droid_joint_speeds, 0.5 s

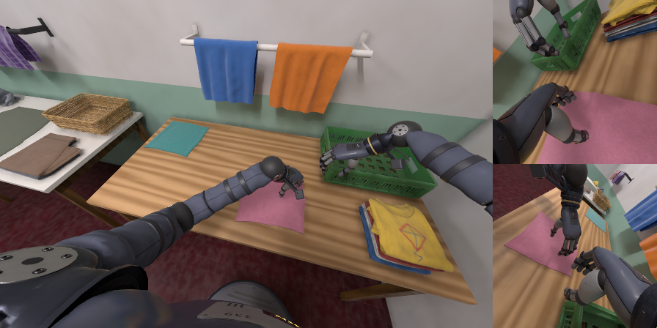R joints 76 47 -81 77 115 -66 -63, 578 -201 156, 1 4 -100, 9 100 4, 43, tips 15 19 124, 21 76 125, 4 77 125, -13 77 122, -28 79 109. L joints 37 9 -51 96 26 -74 13, 523 -63 67, 3 -1 -100, -74 67 -3, 71, tips 15 -6 125, 21 -91 126, 4 -92 125, -13 -91 122, -27 -92 108. Torso joints 698. Base. Head 14 48. Camera 126 18 628, 65 16 -74, 24 -97 0

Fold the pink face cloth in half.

[-0.08, -0.31, 0.01, -0.32, -0.06, 0.04, -0.20, 0.65, 0.000, 0.000, 0.000, 0.000, -0.004, 0.000, 0.000, -0.007, 0.000, 0.000, -0.005, 0.000, 0.000, -0.006, 0.000, 0.22, 0.37, 0.17, -0.23, 0.90, 0.16, -1.04, 0.42, 0.000, -0.013, 0.000, 0.000, 0.015, 0.000, 0.000, 0.019, 0.000, 0.000, 0.016, 0.000, 0.000, 0.019, 0.001, 0.000, 0.000, 0.000, 0.000, 0.00, 0.00]
